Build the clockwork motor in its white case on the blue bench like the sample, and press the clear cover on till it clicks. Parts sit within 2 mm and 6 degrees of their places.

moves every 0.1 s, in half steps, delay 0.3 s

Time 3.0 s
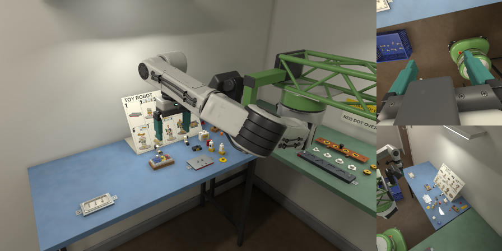C528 R489605430500600501583500556094e540566367

hold
R500494500
R500482500e500484500
R500466500e500466500
R500452500e500454500
R502446500e500452502
R502450500e500454502
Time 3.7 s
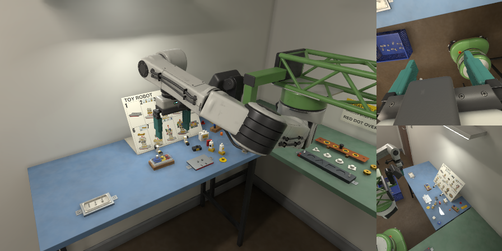C528 R489603430500600501583500556094e540565367

R500454500e500456500
R500458500e500456500
R500458500e500458500
R500460500e500460500
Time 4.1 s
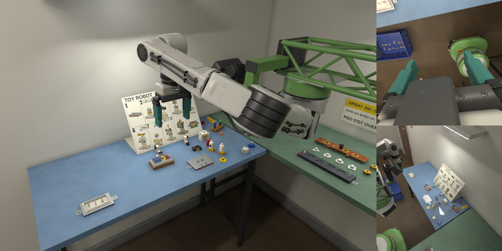C528 R489592430500600501583500556094e540555368

R500464500e500462498
R500476500e500470496
hold
hold
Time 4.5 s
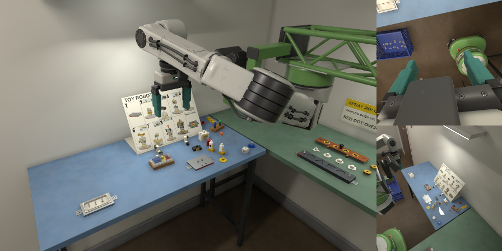C528 R489584430500600501583500556094e540546368

hold
hold
hold
hold
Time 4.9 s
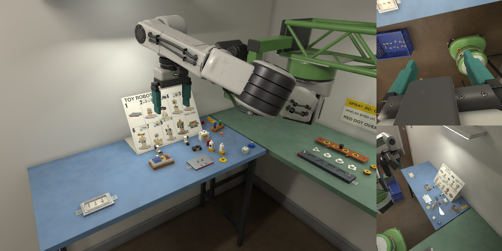C528 R489582430500600501583500556094e540542367

B501504495
B503513485
B505523473
B508532463
B510539454
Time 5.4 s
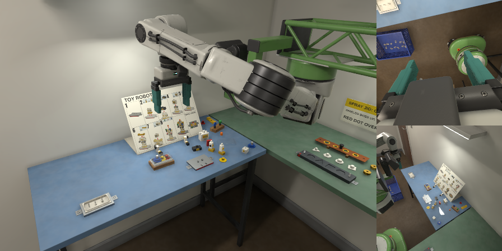C528 R489582431500600501584500555094e539542368

B512545446
B514550439
R500500500 B515554435
B515555434
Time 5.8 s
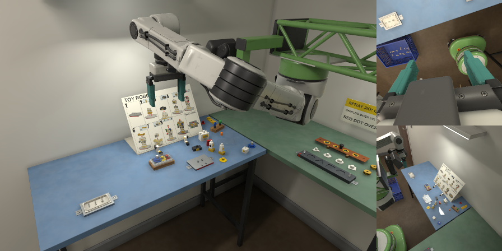C528 R483582444500600501590500544094e527542374

B515555435
B515552437
B513548442
B511543449
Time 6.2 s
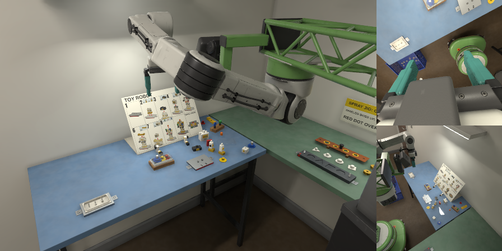C528 R479582467500600501597500526094e508542389

B509536457
B507527467
B504518479
B502509490
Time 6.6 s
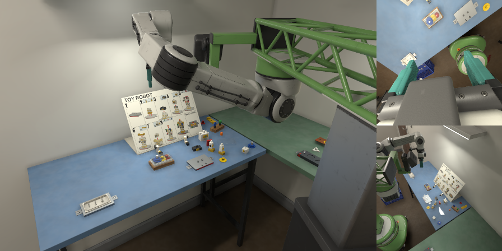C528 R478582486500600500600500509094e493542406

hold
hold
hold
hold
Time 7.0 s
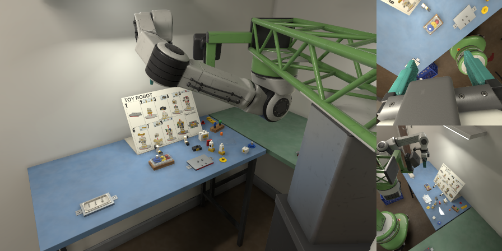C528 R478582493500600500600500504094e488542413

hold
R494516504502500500460
R488538508506500502460
R482566513510502502460
R482588515512502500500e483560485
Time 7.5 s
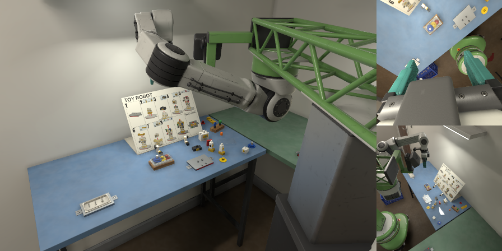C528 R479582493500600501600500504094e488542413

R485608519512500500500e483568485
R491616520514500502460e485574484
R499620524514498502460e488576486
R507618528512498502460e488578494
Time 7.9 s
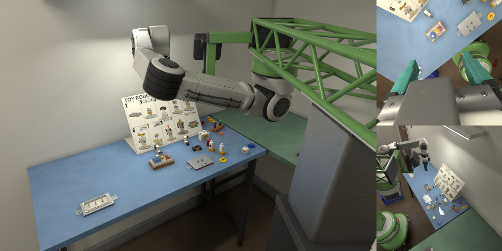C528 R475597496500600508600500503084e485552411

R515616534512496500460e488576508
R523612541510494500500e488568514
R532604551508492502500
R540594565506490502500
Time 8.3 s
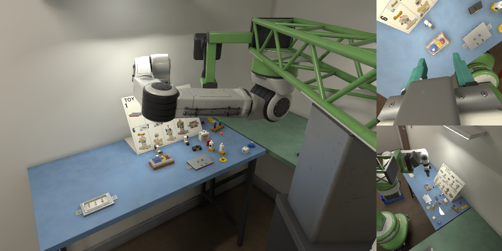C528 R475623501499599517600500504048e482567409

R547582574506488502500
R553572582504486500500
R559558588502482500500e487534600
R561548592502478500500e492522610
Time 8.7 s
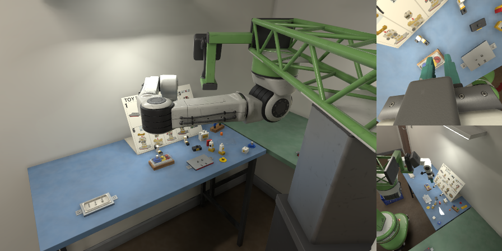C528 R482644513498598522599500511022e480581416

R565534594500474502500
R569524596498472500500
R575512598498468500500e520544627
R577504593498462500500
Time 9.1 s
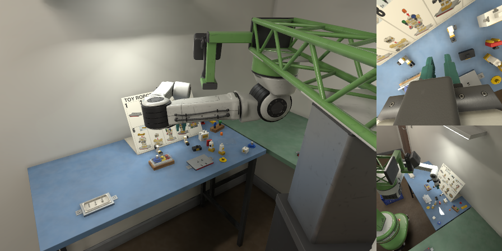C528 R495656532495597522597500525022e477589436

R579496591498456498500
R577490591498452498500
R575490592498446498500
R571492596498440498500e566496624
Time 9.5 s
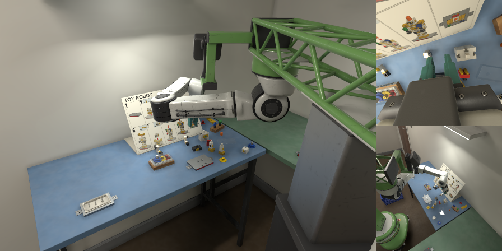C528 R511659552490598518588500548022e480596463

R563502600500436500500e578498619
R550514604502432502500e588502611
R529530601504432504500e593512599
R509544598504432504500e597512587
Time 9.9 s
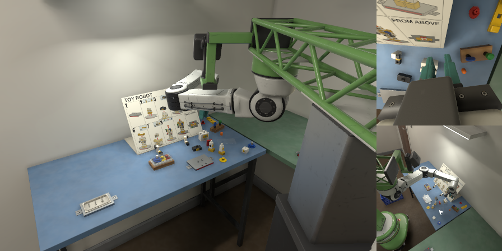C528 R526657572485598511562501579022e492596490

R489550582504438506500
R472550565502448506500
R467540543502462506500
R475528525502476504500
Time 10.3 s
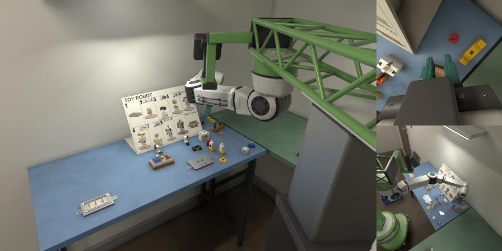C528 R531665592480598503517501598022e512598511

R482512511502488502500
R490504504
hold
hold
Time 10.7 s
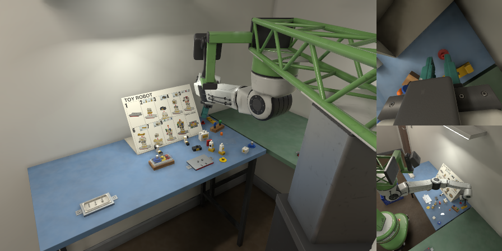C528 R526672600476597497493501600022e527599521

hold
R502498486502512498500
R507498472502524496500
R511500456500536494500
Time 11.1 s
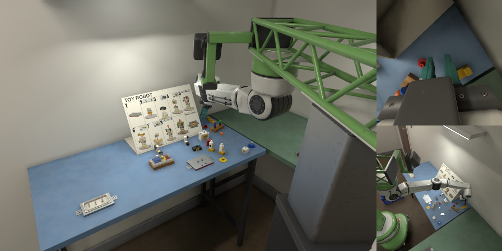C528 R526672600476597498492500600022e528600521

R516504449498544494500
R513506456498538494500e451510462
R509506472498526494500e469504473
R504504488
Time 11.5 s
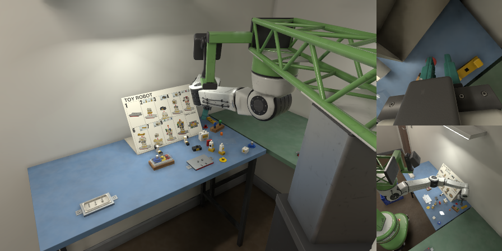C528 R527672594479598503512500599022e519602515

R502502496500504500500
hold
R500498500500500500500
hold
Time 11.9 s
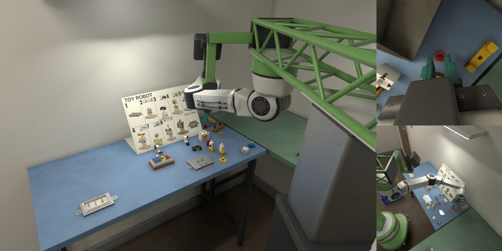C528 R529674589483598505527500596022e511603509

R500508500
R500528500
R500538500
R500536498
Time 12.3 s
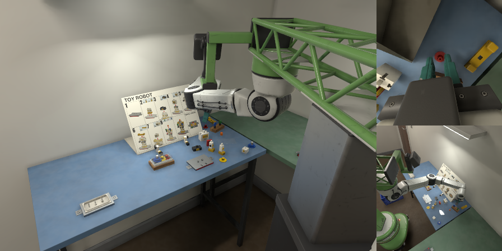C528 R529674589483598505528500596022e511603509

R500524498
R500512500
hold
hold
